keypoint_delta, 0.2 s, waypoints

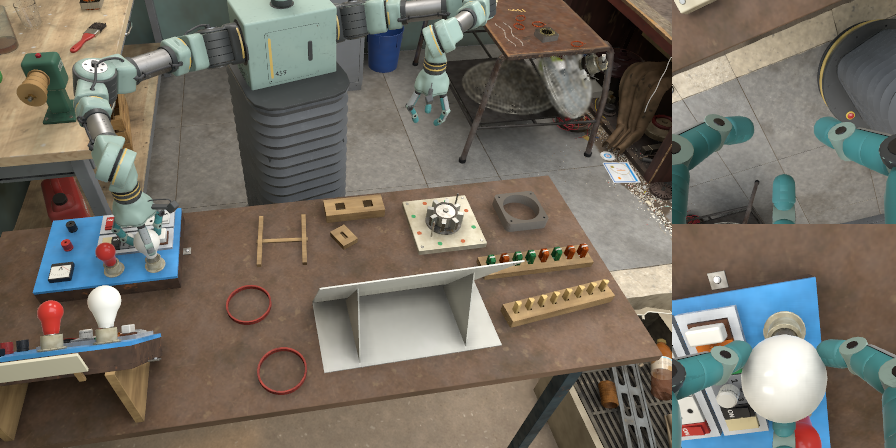R -447 958 836, 1 100 0, -51 1 -86, 53, tips 0 -34 146, 30 17 146, -30 17 146. L 265 897 1258, 0 100 2, -95 1 -31, 50, tips 0 33 147, 29 -16 147, -28 -16 146. Base. Camera 1903, 0 73 68, 100 -1 0

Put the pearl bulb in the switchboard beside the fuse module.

R499503500495501488508500513t500510497i487493496m514493496 L499500500506500502498500499t500500500i499500500m500500501 B500500500
